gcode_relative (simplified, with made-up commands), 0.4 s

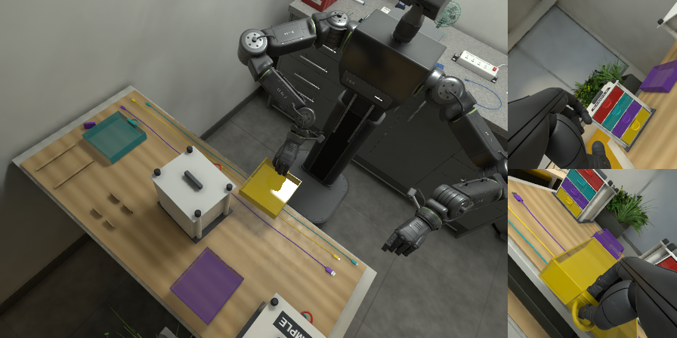R 500 -54 103, 13 3 -99, 97 20 14, 4, tips 13 29 105, 18 46 107, 4 45 105, -8 43 103, -23 41 91. L 601 316 256, 51 -3 -86, -81 32 -49, 15, tips 14 -20 90, 14 -59 91, 5 -37 62, -8 -34 55, -18 -33 50. Base. Camera 1065 98 1010, -47 -22 -85, -61 78 14

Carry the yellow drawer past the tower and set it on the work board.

T1 G91 G1 X48.8 Y48.2 Z-9.1 A0.3 B-0.3 C-0.1 S0.0
T1 M100 (middle) 0.0 0.6 1.1
T1 M100 (ring) -0.3 -0.9 -0.4
T1 M100 (little) 0.5 -1.0 0.0
T2 G91 G1 X0.0 Y0.3 Z-0.1 A0.0 B0.0 C0.0 S15.2
